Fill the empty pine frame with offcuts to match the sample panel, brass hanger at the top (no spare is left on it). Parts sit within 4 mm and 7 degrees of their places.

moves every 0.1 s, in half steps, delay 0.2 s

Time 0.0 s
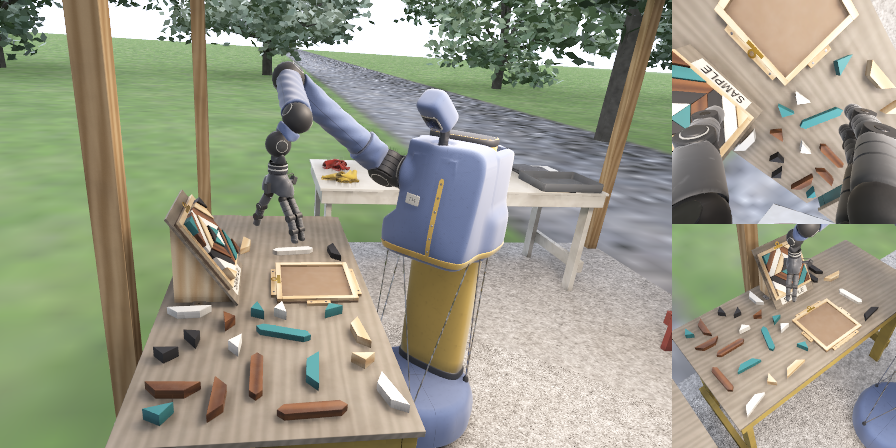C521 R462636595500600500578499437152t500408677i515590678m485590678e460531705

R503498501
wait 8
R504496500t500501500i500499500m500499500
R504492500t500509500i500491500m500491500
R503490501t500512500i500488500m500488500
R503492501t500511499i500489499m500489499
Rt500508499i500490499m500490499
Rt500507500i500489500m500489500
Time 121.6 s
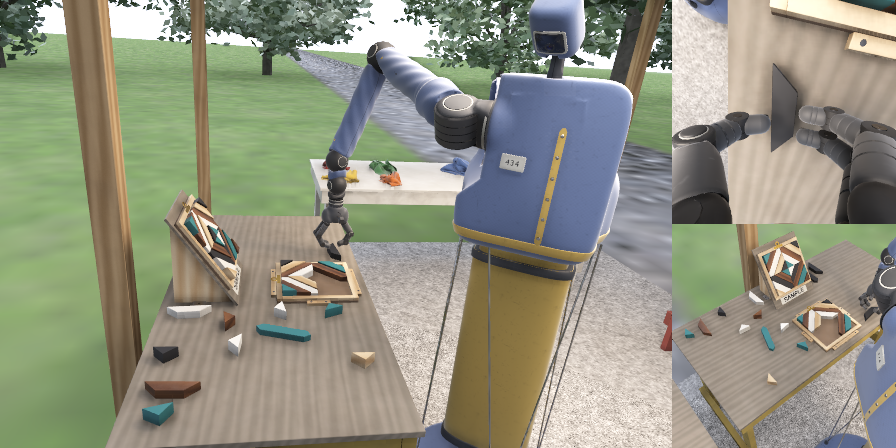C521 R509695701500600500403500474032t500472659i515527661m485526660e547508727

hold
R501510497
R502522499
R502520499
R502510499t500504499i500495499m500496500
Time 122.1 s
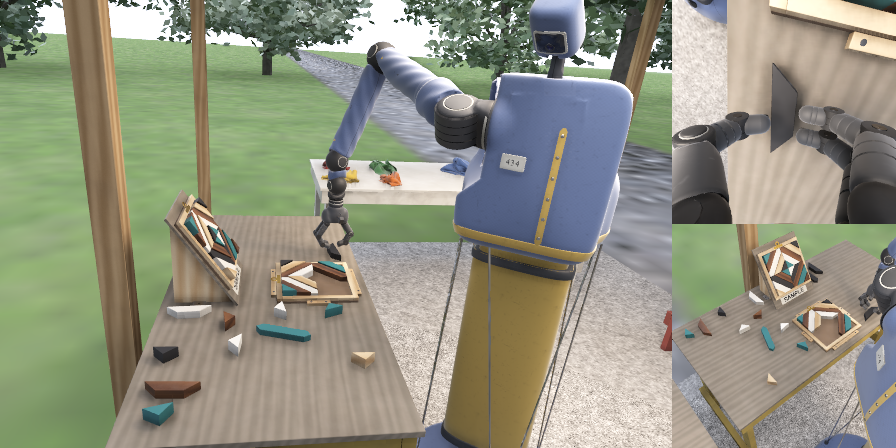C521 R508695701500600500404500474032t500472659i515527661m485526660e546509727

R502504496t500505499i500494499m500495500
R502500496t500504500
Rt500498500i500499500m500501500
Rt500502499i500498499m500498499
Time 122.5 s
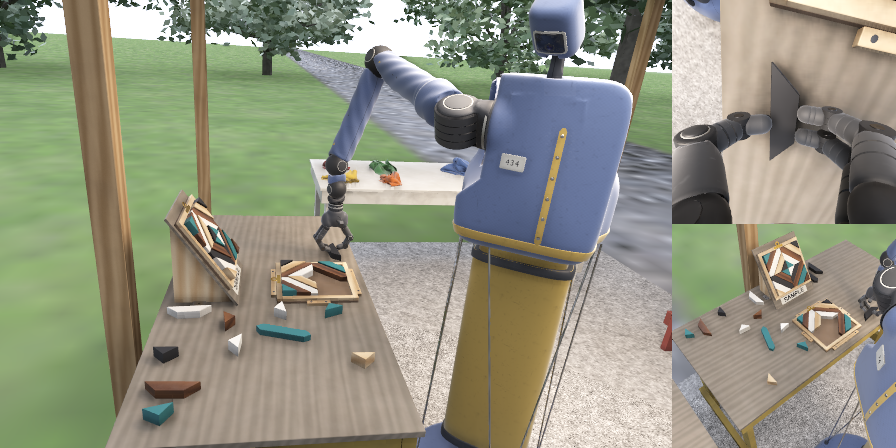C521 R508699701500600500404500474027t500475658i515524660m485524660e545512727

R501494497t500502498
R501484497
R501464490500498500500t500503499i500497499m500498500
R499448479500494500500m500497499
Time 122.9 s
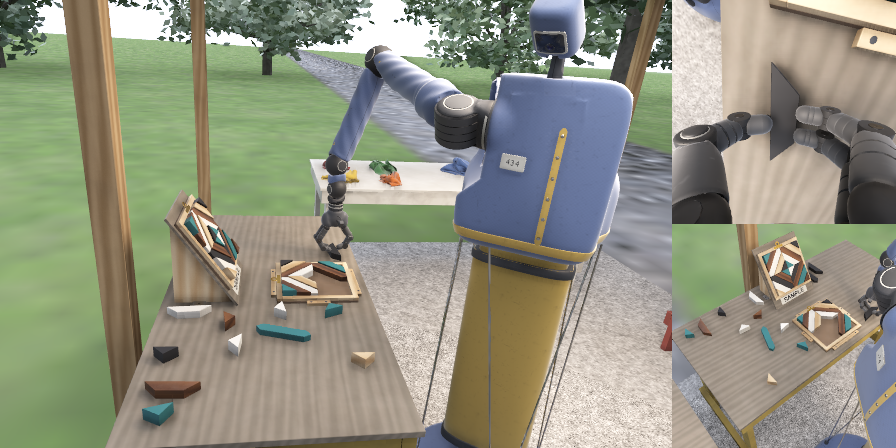C521 R508699701500600500404500474026t500475658i515523660m485523660e545512727

R496446460500488500500t500504499i500496499
R491456440500482500500t500505498i500495499m500496499e482478485
R489474417500474500500e461496482
R486488398500466500500t500506497i500495498m500495498e439512477
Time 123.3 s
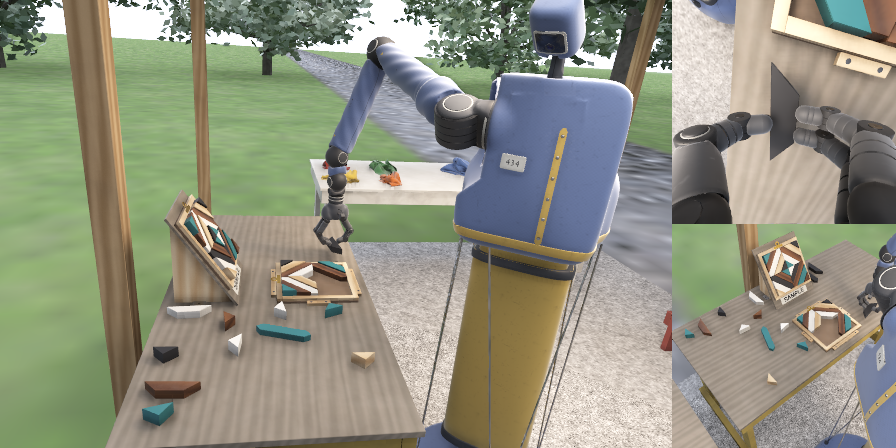C521 R508690697499600500405500469026t500475659i515523660m485523660e546504725

R481496382500462500500t500507497i500494498e425524473
R482498375500460500500e417530469
R483498374500460500500t500508496i500493497m500494497e411532463
R487498384500462500500e419536463
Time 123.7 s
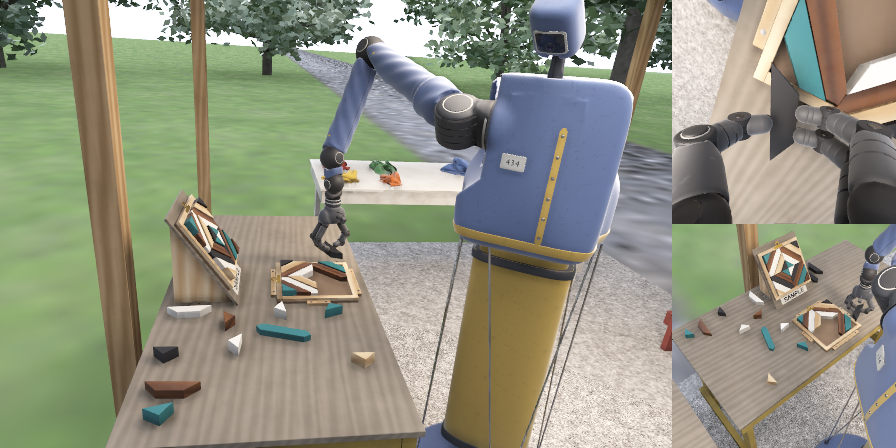C521 R504687673499600500417499445025t500475659i515522661m485523660e535504721

R490498400500468500500t500509496i500492497m500493497e431536468
R490498419500474500500e443532472
R493496443500482500500
R497498464500490500500
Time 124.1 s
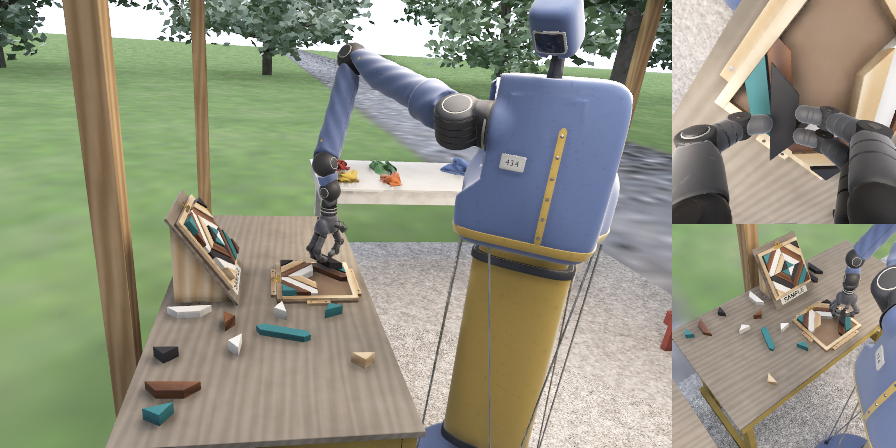C521 R501687650500600500434500425025t500475659i515522661m485523660e519511713

R500502481498496501500
R500508493498498501500
R501508497
R501506497
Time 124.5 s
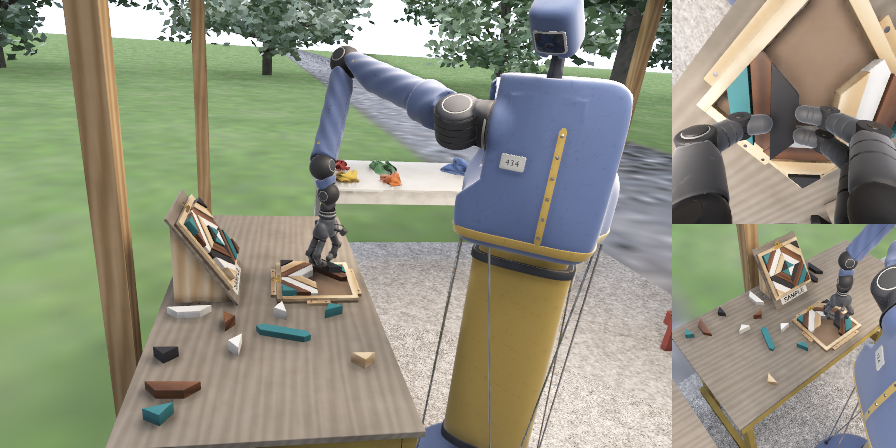C521 R500687643499600500439499420025t500475659i515522661m485522660e512514710

R502502499
hold
hold
hold
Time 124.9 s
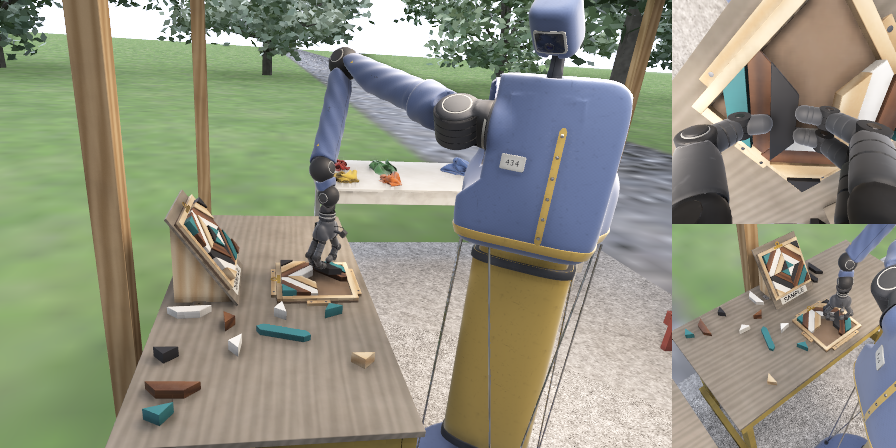C521 R500689643499600499440499420025t500475659i515522661m485522660e511515709

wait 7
R501502502
R499504503497500499500
R501506502
R502506499
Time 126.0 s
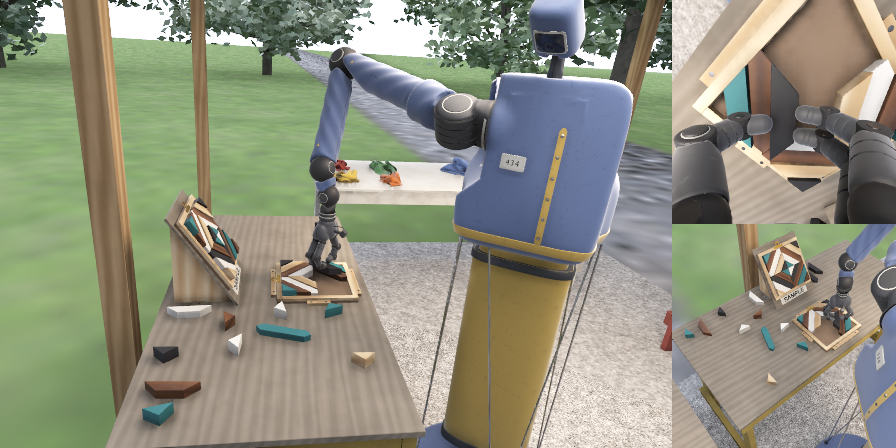C521 R500689643499600499440499420025t500475659i515522661m485522660e511515709

R501504497
R498502497500498500500
R499504498
R500506500
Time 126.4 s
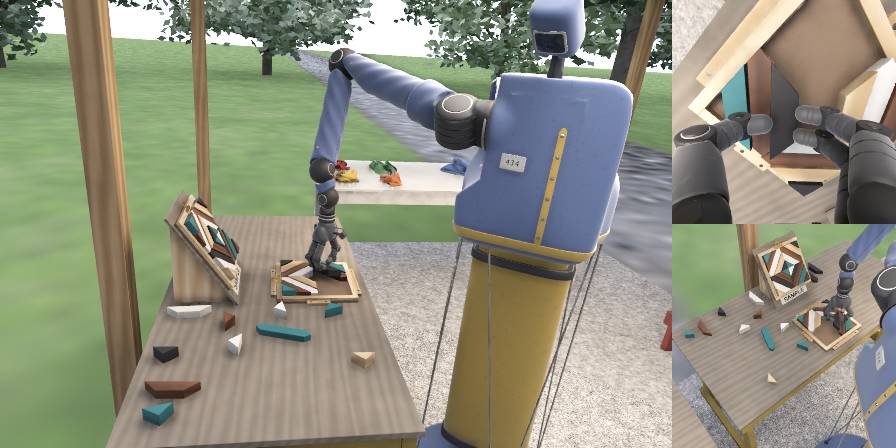C521 R500691643500600498440498420025t500475659i515522661m485522660e511516709

R500510500
R501514502
R502514503
R503512505
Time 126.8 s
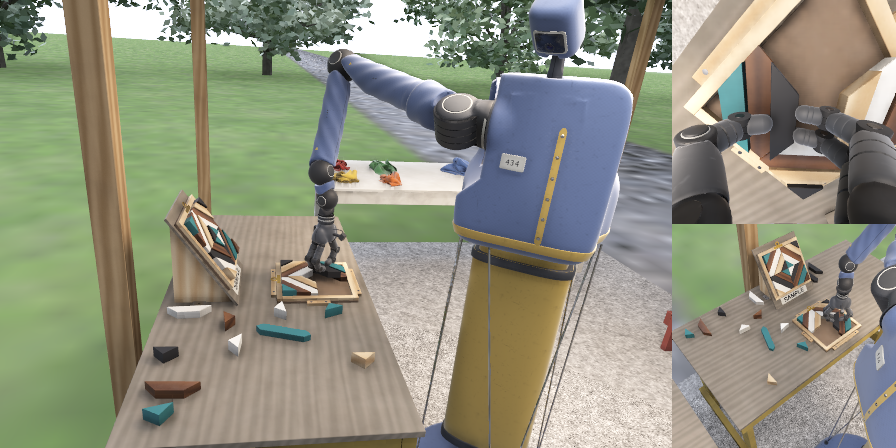C521 R500693643500600498440498420025t500475659i515522661m485522660e510517708

R504508502e494510499
R503506501e499512503
Re497508499
hold
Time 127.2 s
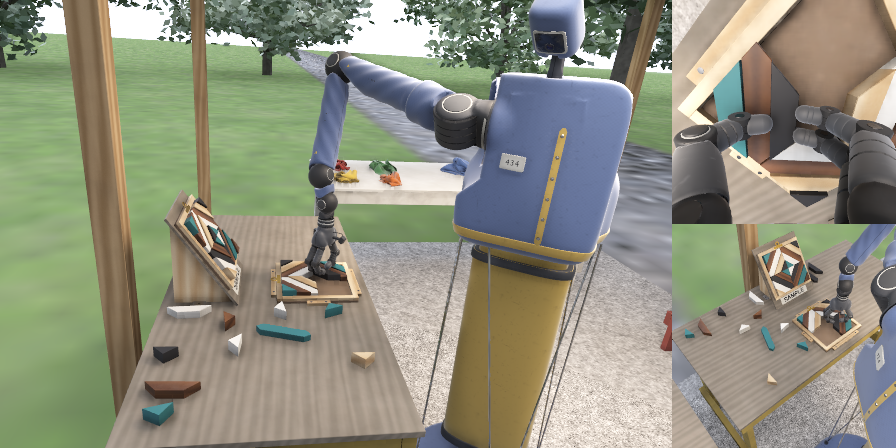C521 R500696644500600498440498420025t500475659i515522661m485523660e508519708

hold
R502498499
Rt500507496i500494497m500494498
Rt500503499i500498499m500498499
R502496499t500499500i500501500m500501500
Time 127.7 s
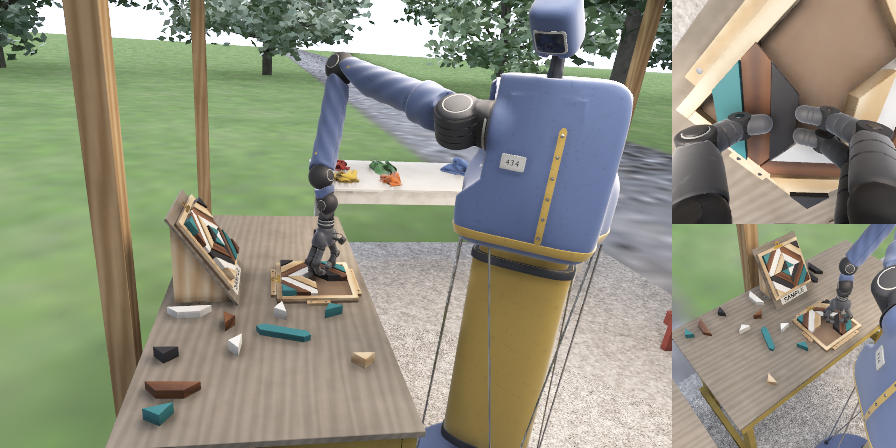C521 R500696644500600498440498420025t500475659i515522661m485523660e508519708

R502490499
R501484497
R498472492501496502500
R492466486500490500500t500501500
R480472472500478500500
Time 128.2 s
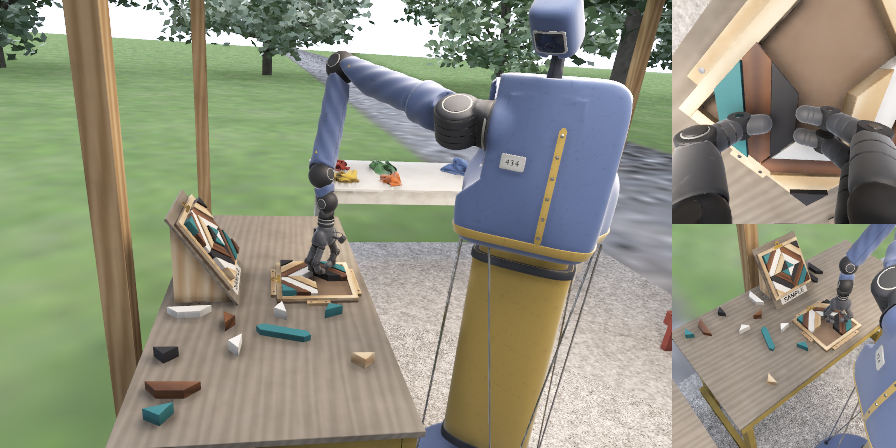C521 R500695644500600498440498420027t500474659i515523661m485523660e509518708

R469484458500466500500e475512482
R453494440502452499500e454524472
R440498426502440499500e443538460
R428498410503428501500
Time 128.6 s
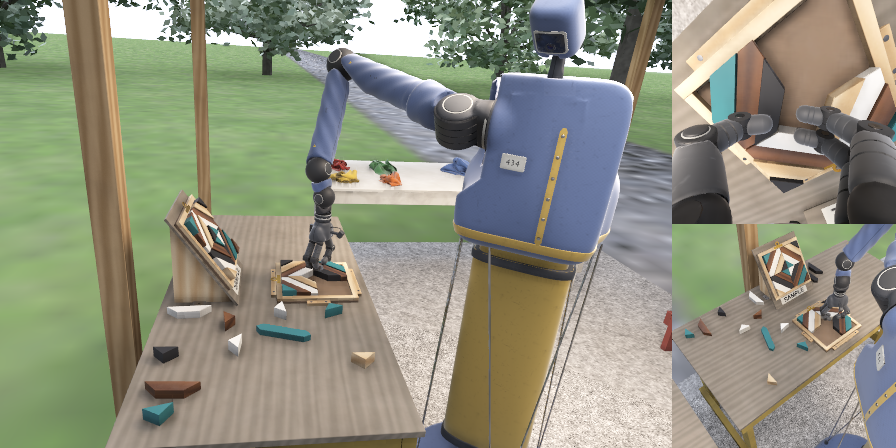C521 R496689639499600498454498411026t500475659i515523661m485523660e508517707

R422498400501418502500
R419498395501412502500
R419498395501412502500e432556436
R418498393501412502500e436562434
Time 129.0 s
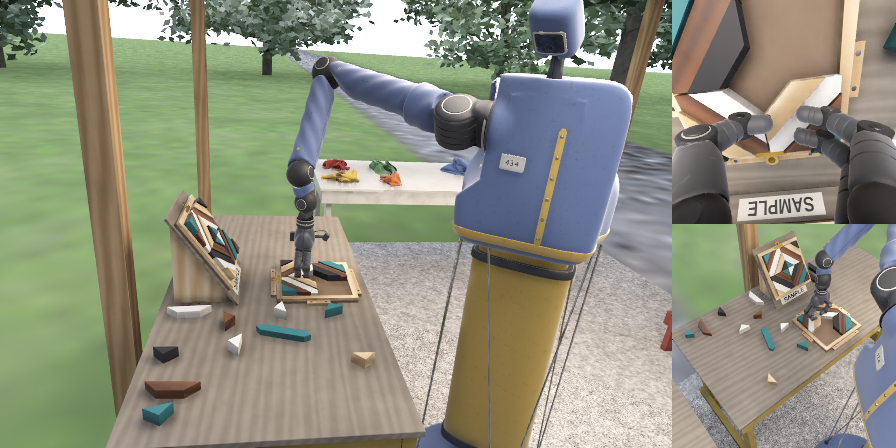C521 R480689621500600499505499400026t500475659i515523661m485523660e495525697

R415498393501412502500e439560432
R416498394501412502500
R416496394499412503500
R420498397499414503500
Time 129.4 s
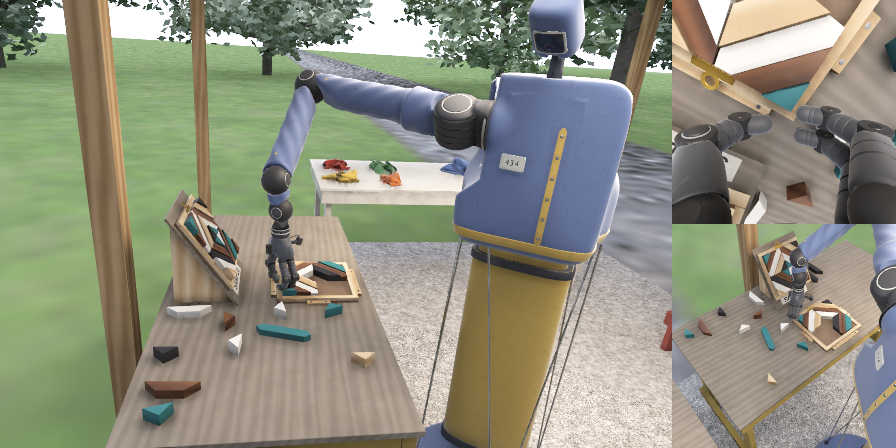C521 R462690599501600499565499424026t500475659i515523661m485523660e481537683

R422498400499416503500
R429496408501422502500
R437496421499432503500
R449496437499446503500
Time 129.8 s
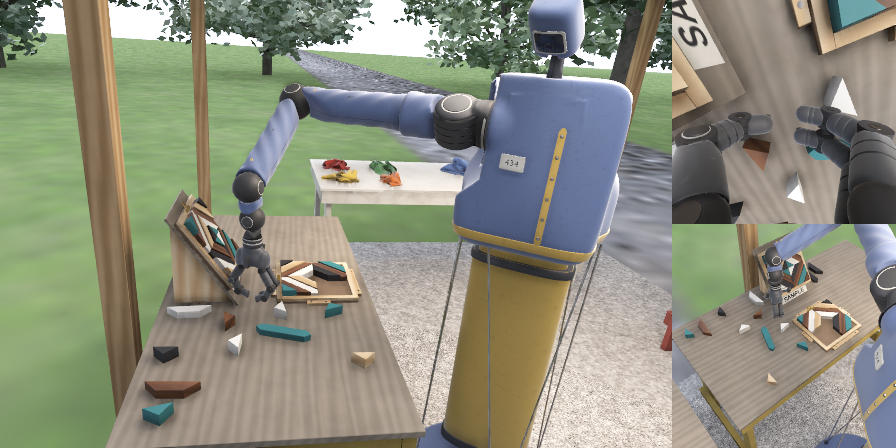C521 R444690576501600499598499479026t500475659i515523661m485523660e470548666

R465498455499460503500
R479506470499474503500
R488512484499486503500
R496512493499494503500
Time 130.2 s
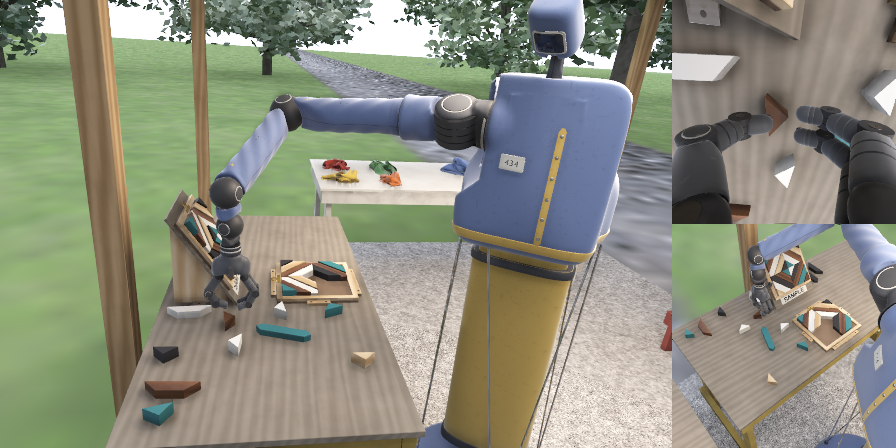C521 R432690562501600500598499521026t500475659i515523661m485523660e465555654

R499508498
R503504501
hold
R503496501500500500500
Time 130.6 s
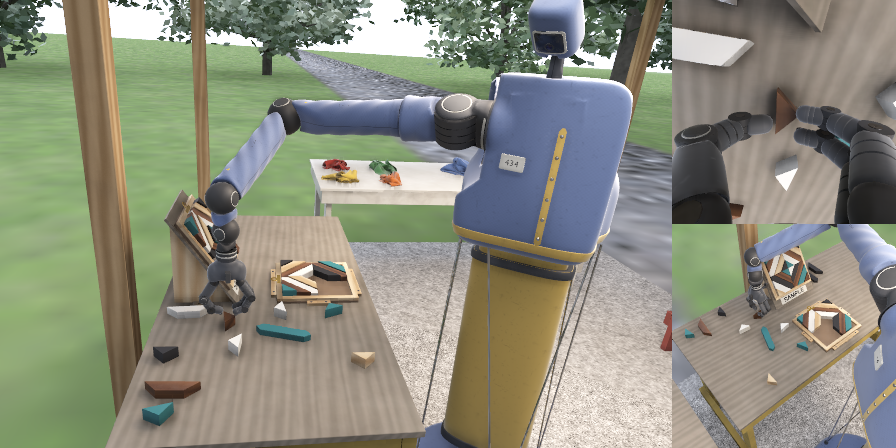C521 R430692559500600499596500528026t500475659i515523661m485523660e464558651

R503496501
hold
hold
hold
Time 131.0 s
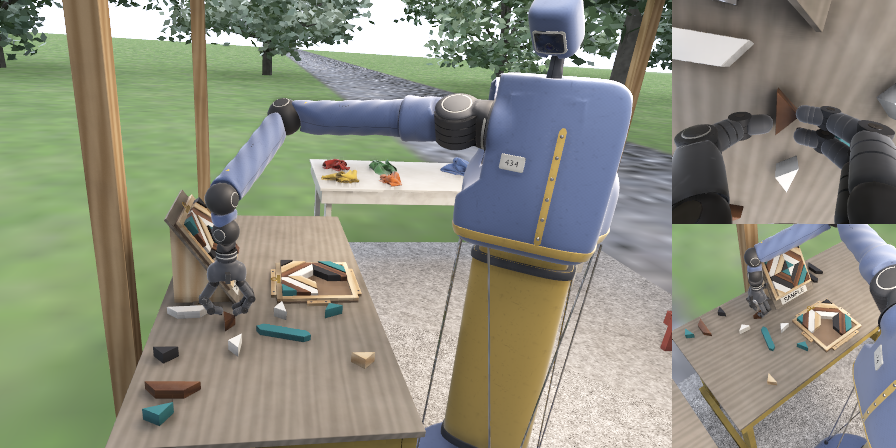C521 R430693559500600499596500528026t500475659i515523661m485523660e464558651

hold
R504494502
hold
R504496502
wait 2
R503508501
R503520501
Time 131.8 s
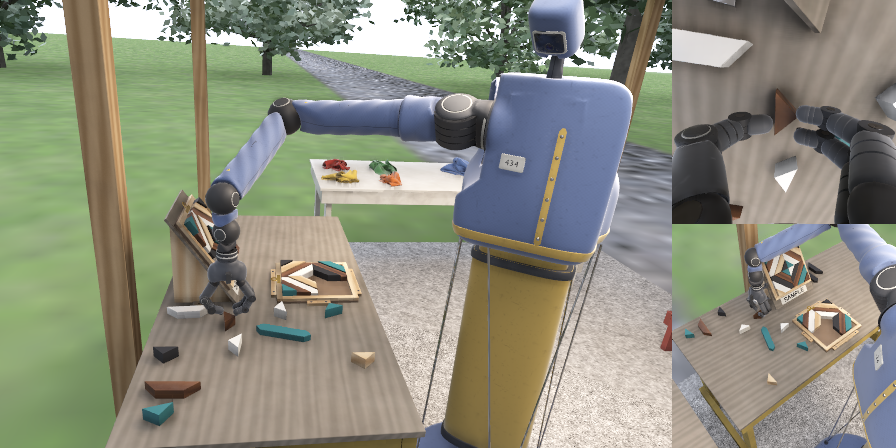C521 R431693559500600499596500528026t500475659i515523661m485523660e464557651

R503518501501498502500
R502508499t500504500i500495500m500496500
R503502501t500505500i500494500m500495500
R503500501m500495500
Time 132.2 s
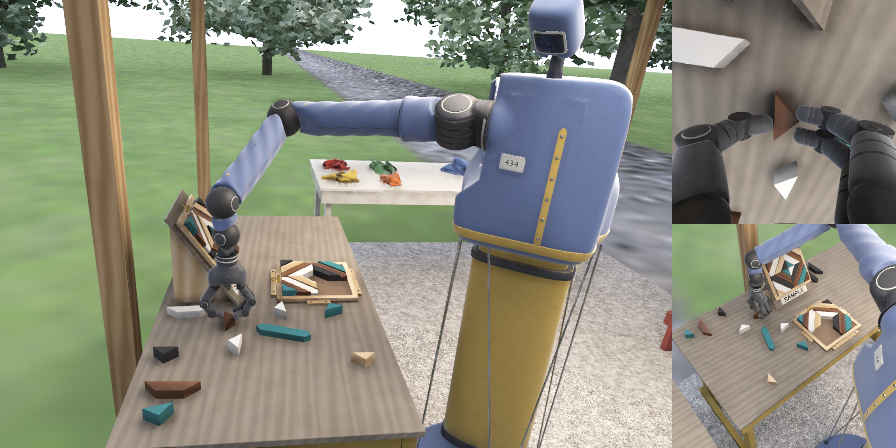C521 R430696560500600500596500528026t500475659i515523661m485523660e463559650

Rt500504500i500494500m500495500
R503496501t500499499i500498499m500499500
R503492501t500502497i500496497m500497498
R504484502t500506496i500494496m500495497
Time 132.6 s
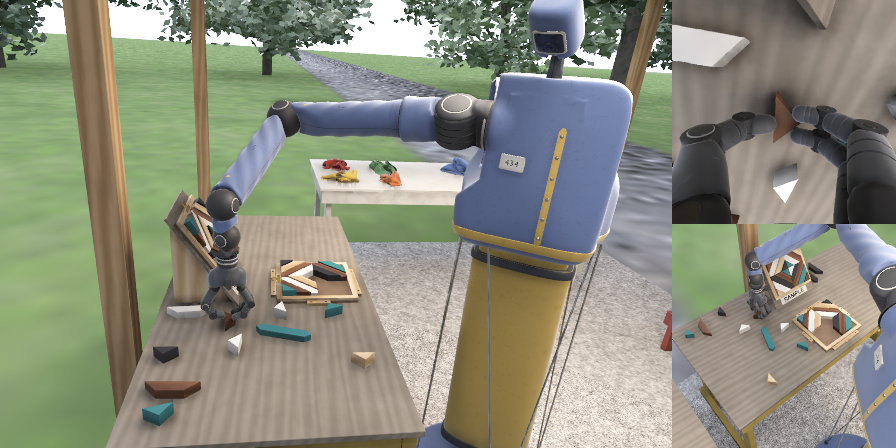C521 R430697559499600500596500529017t500479659i515519661m485519661e463559649

R509462506t500508495i500493496m500494496
R515444512500498500500
R524438527500496500500t500507497i500494498m500495498
R537442545500492500500i500493497m500494497
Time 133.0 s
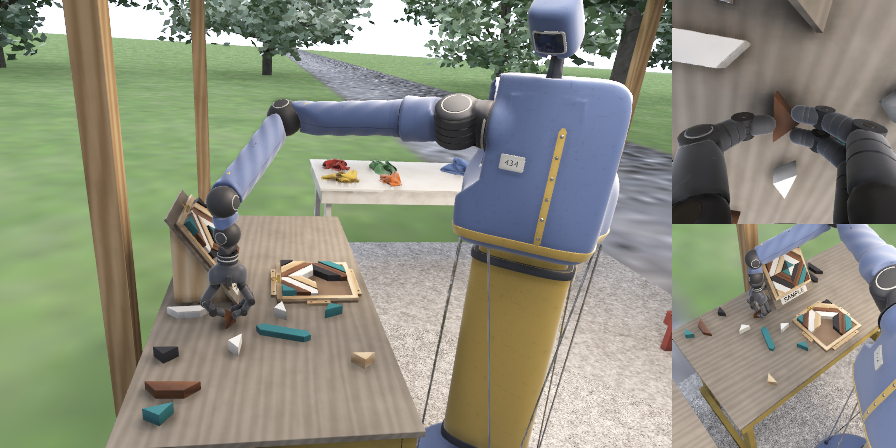C521 R431695560499600500596501529017t500479658i515518660m485518660e464558651

R552458562500488500500t500509496m500493497
R565478575499486498500i500492496m500492496
R576492592499484498500e539456575
R584496601501482497500e548454581
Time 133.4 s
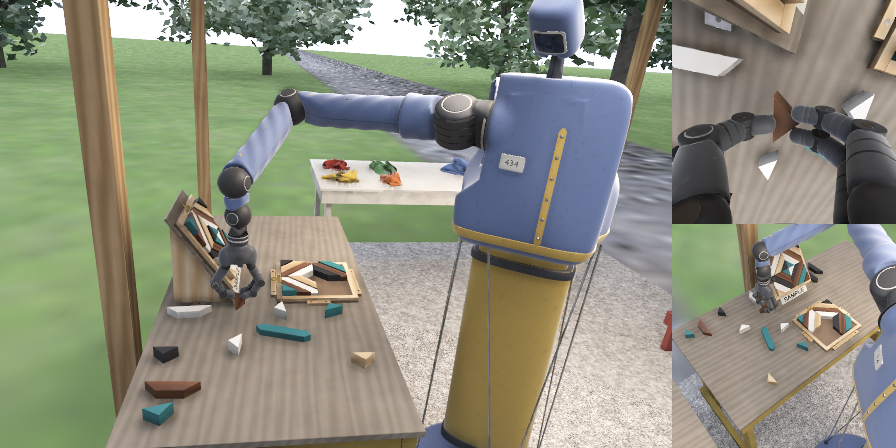C521 R436683567499600500594502533017t500479659i515518661m485518660e468550663

R589496607499482498500t500508496i500493497m500494497e555448581
R593496612499482498500t500509495i500492496m500493496e560440578
R593496612499480498500m500492496e563438576
R593498612502480499500e564440569
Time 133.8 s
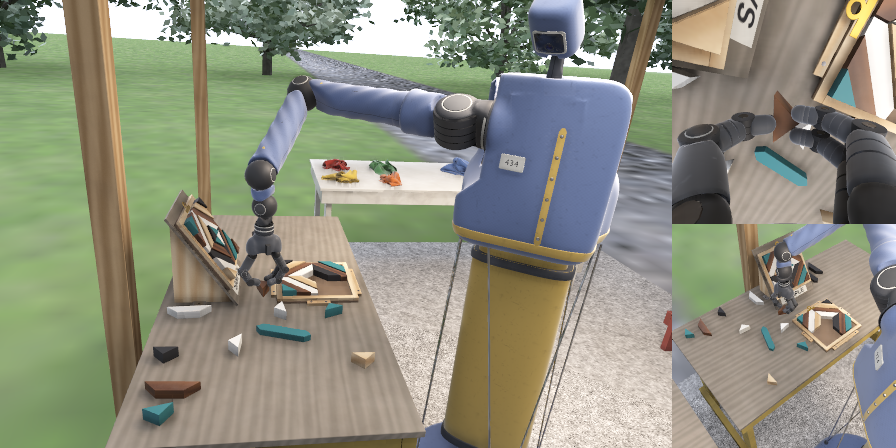C521 R455682590499600500589501546017t500479659i515518661m485518660e479539680

R592496610499480498500e568434564
R593498612499480498500t500508496i500493497m500493497e573436561
R593496612499480498500t500507496i500494497m500494497e575436557
R592496610499482498500t500508496i500493497e576440552
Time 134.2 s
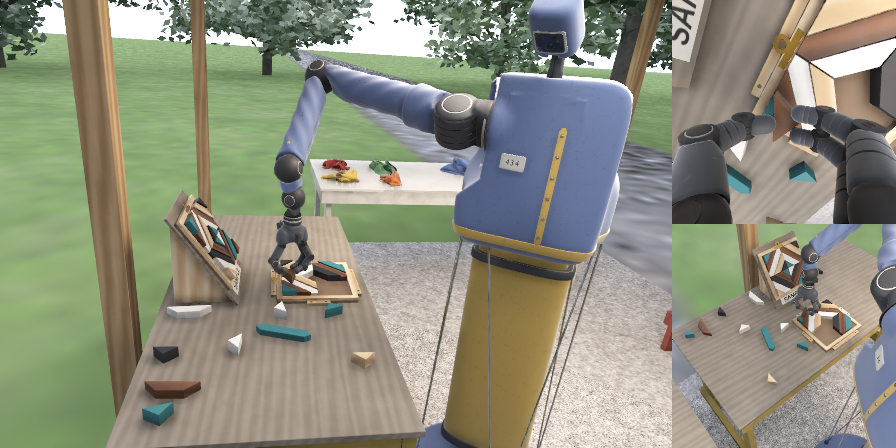C521 R474682614499600500581501559017t500479659i515518661m485518660e493525695

R591496609499482498500t500509495i500492496m500493496e579444548
R589498607500482500500m500492496e578446543
R583496599500482500500e574452536
R575496590500484500500e569460532
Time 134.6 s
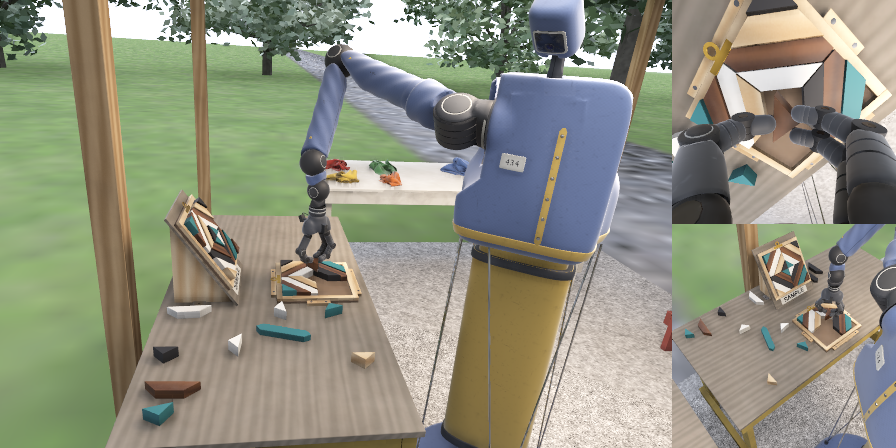C521 R494682638499600499572501570017t500479659i515518661m485518660e510511707

R562498574499486498500e559470527
R549498557501490497500e542480519
R534500540502494499500t500507497i500494497m500494497
R522504524500496500500
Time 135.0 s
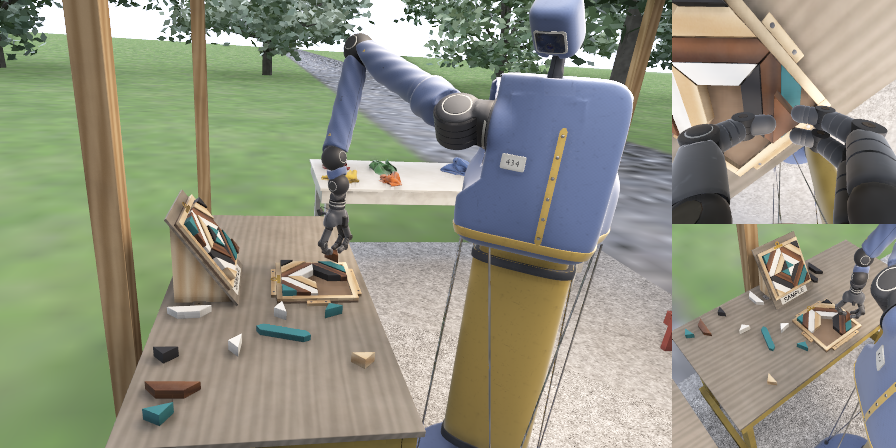C521 R510682657499600499563502578017t500479659i515518661m485518660e525502714

R511514510
R504522502
R502522499502500499500
R501514497
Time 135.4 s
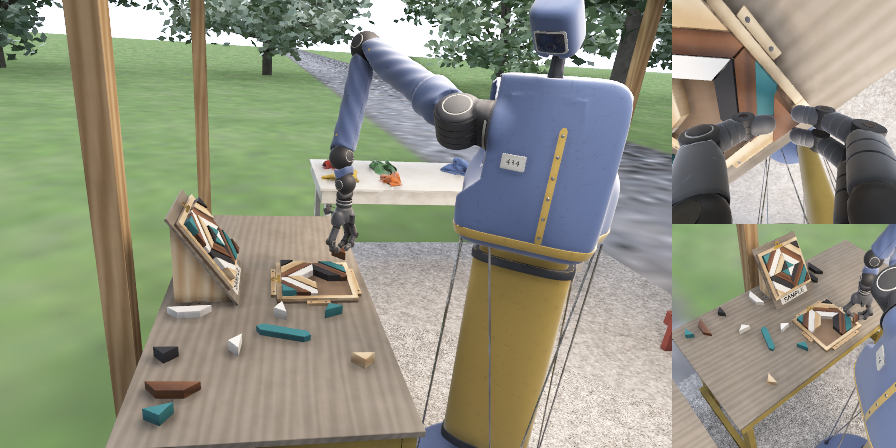C521 R515683664499600499560501580017t500479659i515518661m485518660e530501716

R501504497
hold
R502498496
hold
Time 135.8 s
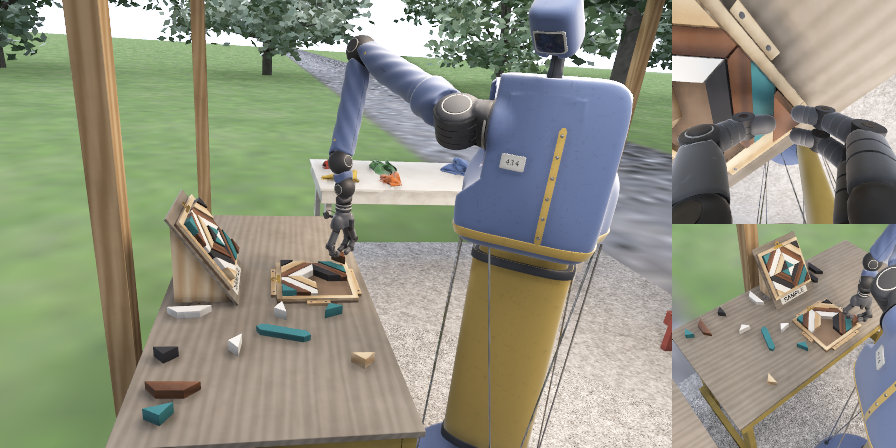C521 R515687664500600499560501580017t500479659i515518661m485518660e527504716

hold
hold
hold
hold
hold
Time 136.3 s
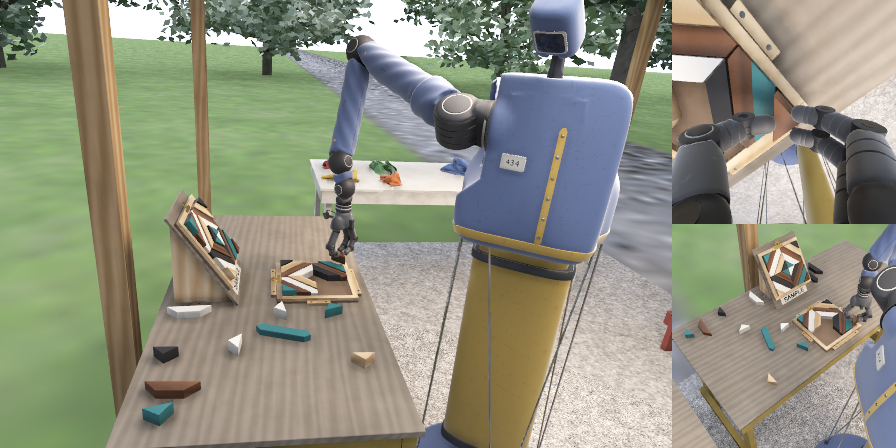C521 R515687664500600499560501580017t500479659i515518661m485518660e526504716

R500498496
hold
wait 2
R502502499495498508500e525510518
R503506501491498512500
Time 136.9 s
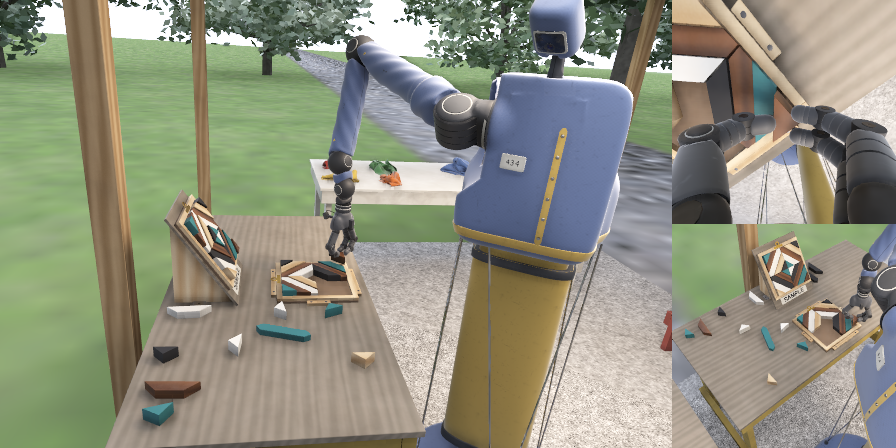C521 R515687664500600499560501580017t500479659i515518661m485518660e526504715

R504508502t500507496
R503508501498500504500
R499514494
R495518491i500494498
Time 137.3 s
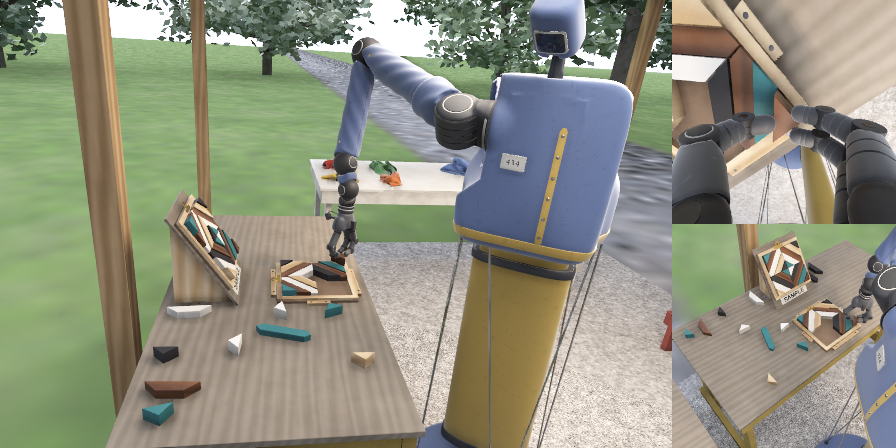C521 R515689664494600495559507581017t500479659i515518661m485518660e531505719

R496516493
R501510497
R503508498
R502508499
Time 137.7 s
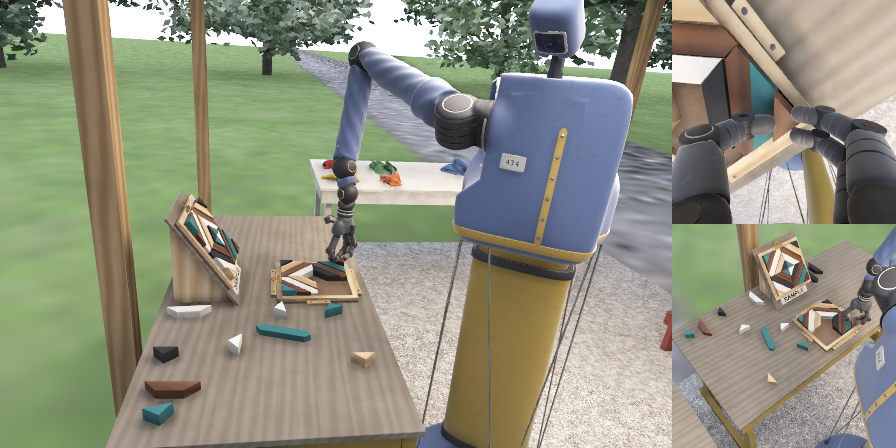C521 R514693663494600495559507580017t500479659i515518661m485518660e529509719

R502506499
R502504499
hold
hold
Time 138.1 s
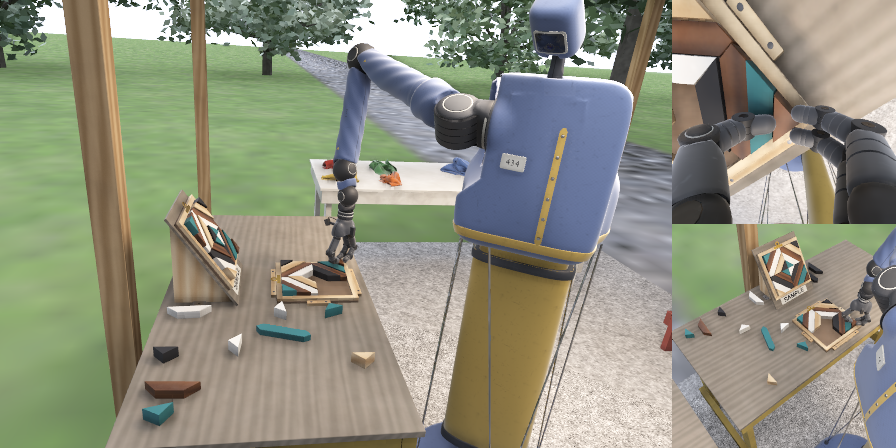C521 R515695664494600495559508580017t500479659i515517661m485518660e528511719

Rt500505498i500495498m500495498
R501496497t500502499i500498499m500498499
R501490497t500499500i500501500m500501500e503500501
R501482497t500498500i500502500m500502500e508492502
R499466498500502500500t500496500i500504500m500504500e517480501
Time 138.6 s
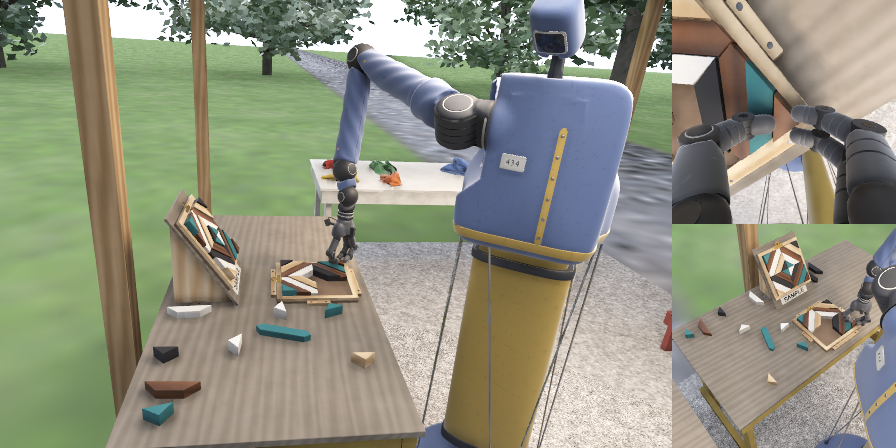C521 R515695664494600495559507580017t500479659i515517661m485518660e528511719

R496454500t500492500i500510500m500509500e521466499
R483458503500502500500i500510500m500509500e518468498
R468470506500504500500t500499500i500503499m500502500
R445484513499508498500t500494501i500507499m500507500
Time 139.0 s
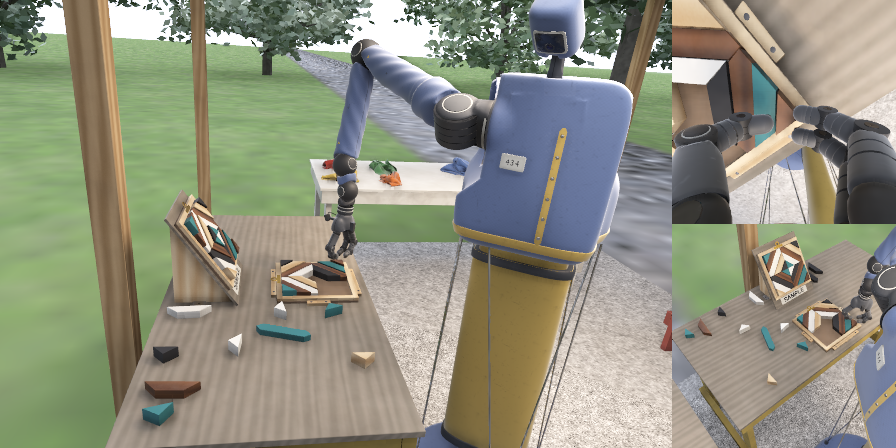C521 R514689664494600495560507580025t500475659i515522661m485522660e532505719

R421494516497512499500t500490505i500514509m500514510e483500492
R398498521496514500500t500483514i500520517m500520517e482512494
R381498524496516500500t500485515e474518492
R368498523496518500500m500508508e465524489
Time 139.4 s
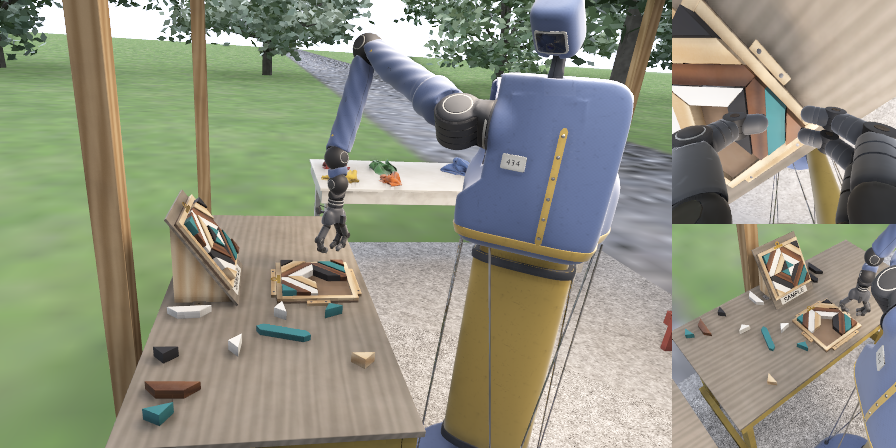C521 R505685666494600495563508577037t500469660i515529661m485529661e532502718

R359498519496520500500i500502503e457532487
R357498516496520500500t500499502m500501501e454538486
R356496514496520500500e449542482
R358498510496520500500t500499500e444546478
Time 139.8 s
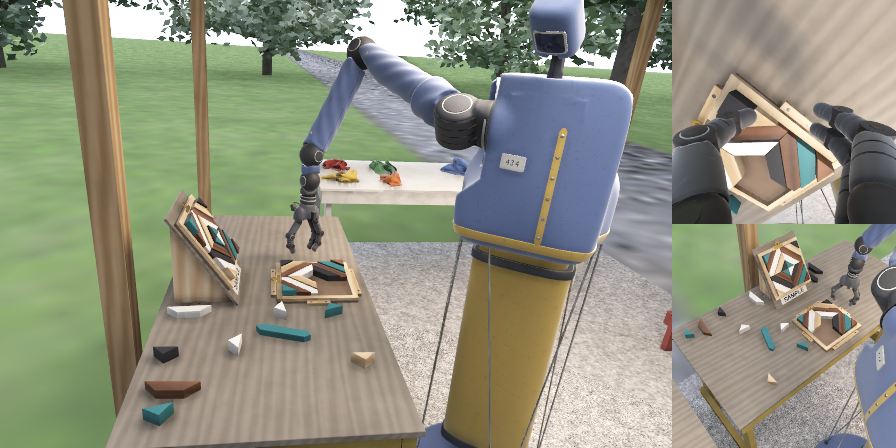C521 R475685672494599491574510567073t500452676i515548677m485548678e526506716

R358496506497520502500e443550476
R356496502497520502500e437554471
R359498500497520502500e433556464
R356498495495520503500e429556457
